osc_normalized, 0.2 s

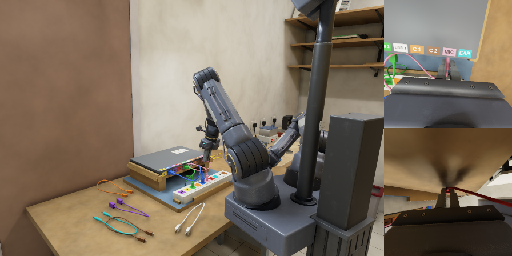R 279 -2 18, 3 81 -59, -100 4 0, 9. L 512 37 111, 22 6 -97, 25 -97 -1, 9. Base. Camera -485 773 543, 82 -53 -21, -54 -84 2

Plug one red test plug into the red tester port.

[0.000, 0.000, 0.000, 0.000, 0.000, 0.000, 1.00, 0.001, 0.001, 0.003, 0.000, 0.000, 0.000, 1.00, 0.000, 0.000, 0.000]
